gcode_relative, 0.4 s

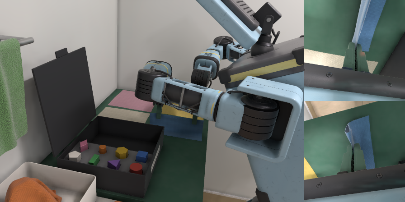R 348 -115 72, 0 1 -100, -30 95 1, 2. L 506 -65 72, 0 0 -100, -31 95 0, 2. Base. Camera -6 925 629, 45 -80 -40, -86 -51 6

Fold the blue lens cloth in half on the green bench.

T1 G91 G1 X6.9 Y-18.7 Z-17.5 A-0.5 B-0.5 C0.1 S5.5
T2 G91 G1 X5.5 Y-17.4 Z-17.1 A0.0 B0.0 C0.0 S0.0
